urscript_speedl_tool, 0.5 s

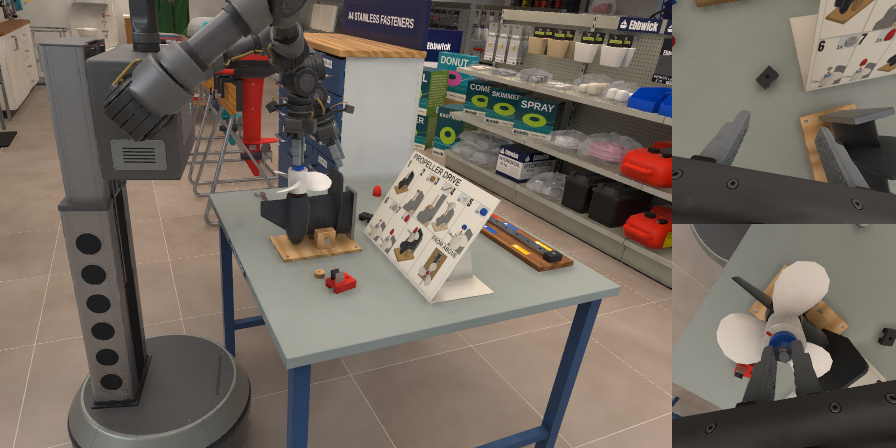R -79 404 1303, 1 100 0, 24 0 97, 18. L 39 456 1497, 42 91 -3, -7 0 -100, 72. Base. Camera 676, 2 41 91, 100 -6 0

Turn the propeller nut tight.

speedl(in_tool([0.000, -0.001, 0.000, 0.01, 0.00, 1.72]), a=5) # right
rq_move(255) # right
speedl(in_tool([0.000, 0.000, 0.000, 0.00, 0.00, 0.00]), a=5) # left
rq_move(88) # left
set_base([0.000, 0.000, 0.000])
